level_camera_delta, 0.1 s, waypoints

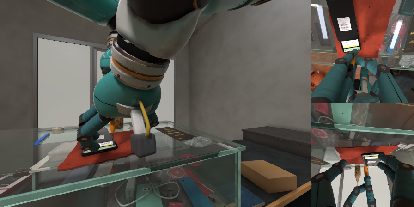R -73 67 216, -35 69 63, -87 0 -48, 75, tips 0 -47 146, 12 45 147, -12 45 147. L -91 15 264, 0 100 0, 93 1 36, 0, tips 0 -8 135, 12 -18 156, -12 -18 157. Base. Head -22 0. Camera 114, 0 0 100, 100 0 0

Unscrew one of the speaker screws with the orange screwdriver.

R501500500500500500499t500500500i500500500m500500500 L494504505500434500500t500491493i500506499m500507499 B500500500 E500497
